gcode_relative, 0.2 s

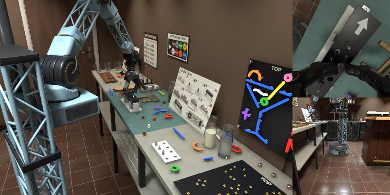R 663 279 995, 0 1 -100, 98 19 0, 13, tips 0 -19 158, 30 124 158, 0 17 160, -30 121 161. Base. Camera -242 -886 1554, 62 69 -37, 74 -67 0

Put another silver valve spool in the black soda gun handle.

G91 G1 X-1.8 Y-3.4 Z9.8 A0.0 B0.0 C0.0 S13.5
M100 (index) 0.0 -1.6 0.7
M100 (ring) 0.0 -1.8 1.3
